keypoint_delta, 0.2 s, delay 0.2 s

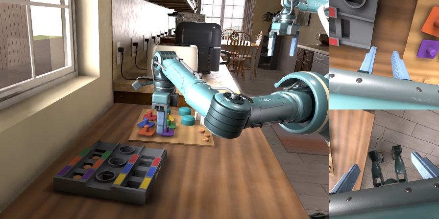R 498 118 1241, 0 100 0, 92 0 39, 110. L 5 329 863, -2 100 0, 20 0 98, 33. Base. Camera 416, 1 30 95, 100 -4 0

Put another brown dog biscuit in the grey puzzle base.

R500500500 L587501548504500500504500500 B500500500
